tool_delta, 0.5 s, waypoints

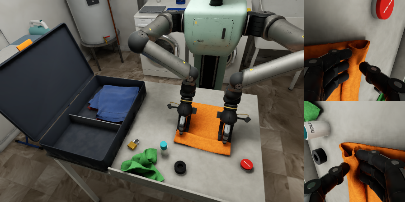R 70 813 589, -21 78 -60, 24 63 74, 16, tips 0 -17 145, 23 12 146, 0 17 146, -23 14 146. L 268 811 520, -20 78 -59, -26 -63 -74, 16, tips 0 17 144, 23 -13 146, 0 -16 146, -23 -15 146. Base. Camera 853, -7 70 71, 99 10 0

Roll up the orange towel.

R500522472476500500511t500494500i500509500m500505500r500507500 L499478471524500500511t500506501i500492501m500495501r500493500 B500500500
